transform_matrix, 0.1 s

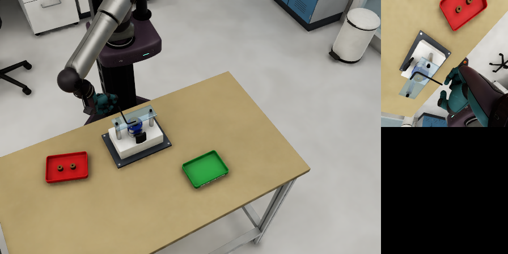R 447 -142 185, -10 89 -44, -13 -45 -88, 8, tips 18 31 106, 18 63 108, 7 44 74, -10 41 66, -22 39 60. Base. Camera 1347 -325 1255, -52 29 -80, 43 90 5
matrix: 0.987 -0.129 -0.096 0.447 0.028 -0.454 0.891 -0.142 -0.159 -0.882 -0.444 0.185; gripper: 0.008; thumb: 0.018 0.031 0.106; index: 0.018 0.063 0.108; middle: 0.007 0.044 0.074; ring: -0.010 0.041 0.066; little: -0.022 0.039 0.060
base: 0.000 0.000 0.000

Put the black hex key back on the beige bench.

matrix: 0.995 -0.051 -0.083 0.460 0.002 -0.843 0.538 -0.138 -0.097 -0.536 -0.839 0.203; index: 0.019 0.063 0.108; ring: -0.010 0.041 0.065; little: -0.021 0.039 0.060
